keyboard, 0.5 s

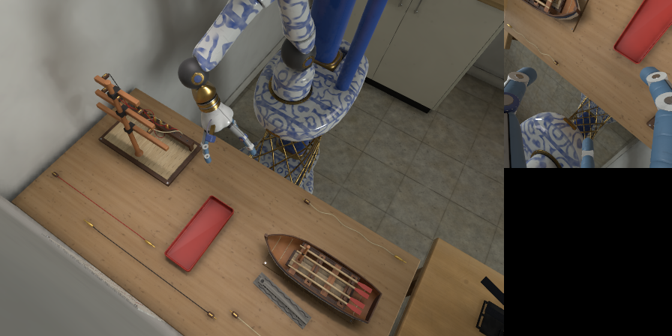R -11 884 542, 37 89 -25, -75 45 49, 141, tips 0 -77 147, 68 39 147, -68 39 147. Base. Camera 1152, 5 88 47, 100 -6 0

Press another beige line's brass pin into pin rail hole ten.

> d57 f21 s26 x37 thumb 0 9 0 index -15 -8 0 middle 16 -8 0
